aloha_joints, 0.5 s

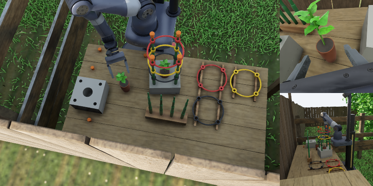R joints 52 60 127 104 58 -8, 364 -91 777, 73 40 -56, 49 -87 0, 86. Torso joints 469. Base. Camera 898 245 2087, -31 -14 -94, -20 98 -8
[0.904, 1.046, 2.216, 1.808, 1.004, -0.146, 0.78, 0.469, 0.000, 0.000, 0.000]

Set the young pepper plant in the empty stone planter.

[0.735, 1.151, 2.150, 1.993, 1.039, -0.181, 0.78, 0.469, 0.000, 0.000, 0.000]
